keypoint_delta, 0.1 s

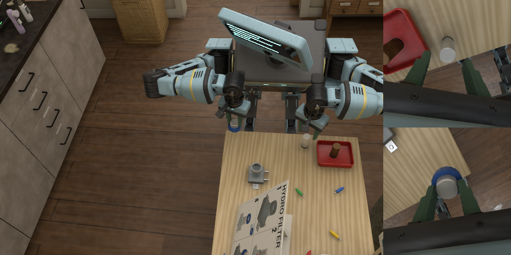R 39 1093 817, 0 100 -1, -89 0 45, 35. L 319 1140 774, 1 100 1, -72 1 69, 52. Base. Camera 1235, -10 80 59, 99 12 0

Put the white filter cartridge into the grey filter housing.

R500500500469500515530500484 L500503500500501500500501500 B500500500
